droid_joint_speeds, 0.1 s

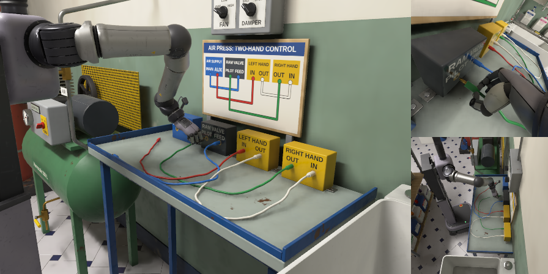R joints 99 44 42 100 60 77 4, 490 -291 34, 40 -5 -91, -30 -95 -8, 0, tips 14 29 91, 16 45 92, 6 38 54, -8 36 47. Torso joints 812. Base. Camera -490 -865 386, 84 46 -27, 48 -88 1

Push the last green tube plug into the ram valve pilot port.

[0.00, -0.03, 0.02, -0.12, 0.04, -0.04, -0.09, 1.00, 0.000, 0.000, 0.000, 0.000, 0.000, 0.000, 0.000, 0.000, 0.000, 0.000, 0.000, 0.000, 0.000, 0.000, 0.000, 0.00]
